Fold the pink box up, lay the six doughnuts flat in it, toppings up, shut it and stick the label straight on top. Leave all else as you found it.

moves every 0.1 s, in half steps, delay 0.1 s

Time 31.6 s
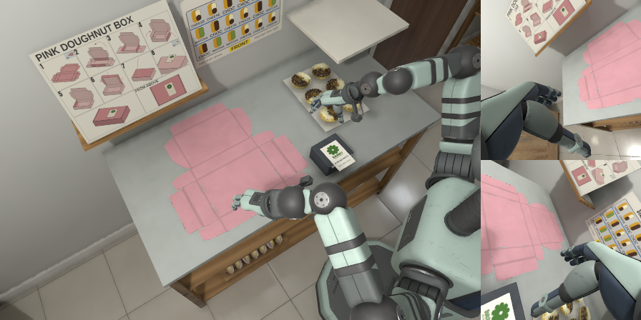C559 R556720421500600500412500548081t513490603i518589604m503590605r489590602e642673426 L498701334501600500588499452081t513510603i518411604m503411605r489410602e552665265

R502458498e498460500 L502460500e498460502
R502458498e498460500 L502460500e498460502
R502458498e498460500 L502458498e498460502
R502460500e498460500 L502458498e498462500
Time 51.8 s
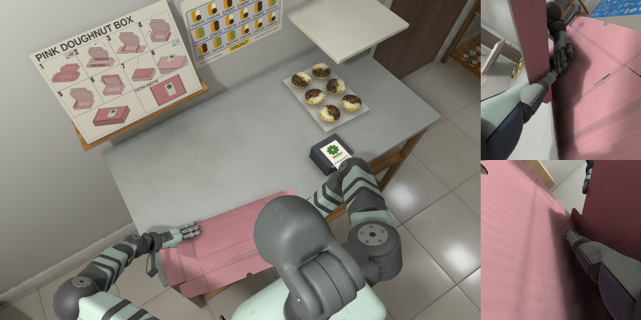C559 R486804348471596505405470513025t547587562i524620582m505629585r486621582e570719367 L431785333506600504418507444026t549415564i523378580m504374589r485378582e403683276

Ri498495505r499495505 L502492512498502502500t496497497i499501501e505498513
Ri498495506 L485470546t496497497i500501500
Rm499490510 L466464570499498504500t495497497i500501500
Ri498495505m499489510r499496504 L453476579499492504500t494497498i500498497
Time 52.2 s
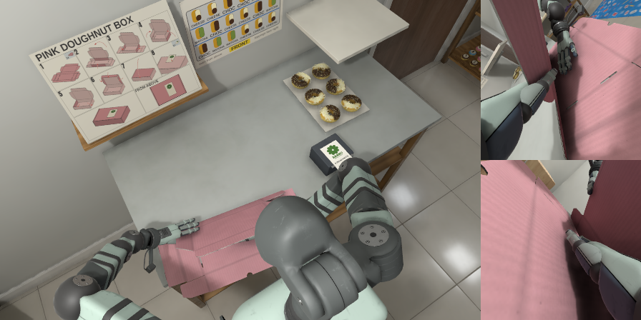C559 R486804347471596505405470513025t547587562i523620582m504629585r486621583e569719367 L428781339506600504417507444024t549413562i522381583m504374589r485378582e404682278

Ri498495505 L443500571501486504500
L433522561504482507500t498499500i501498497
Rm499489511 L423536541504482507500t498499501i501498497
Rr499496505 L420538519506482507500
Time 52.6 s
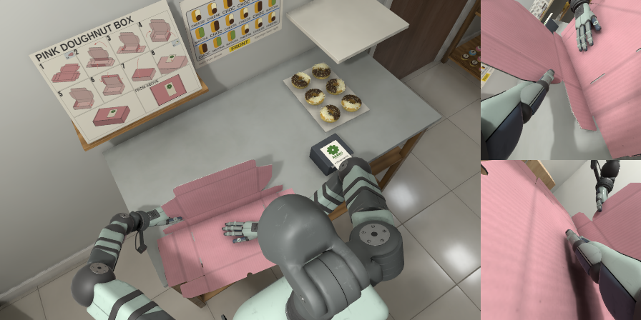C559 R486804348471596505405471513025t547587562i523620582m504629585r486621582e569719367 L416782354503600506423505436022t545411561i522381583m504374589r485378582e408687285

R507520503496496482500r498496505 L416528489503486505500t501501501i500501500
R506516509497488478500i497495505e486478513 L412506461498494502500t501501501
R505514515499482474500e481470516 L411494443494498501500
R506512517501478473500i498496505m499488512r499495505 L410490439492500500500t502501501i500497496
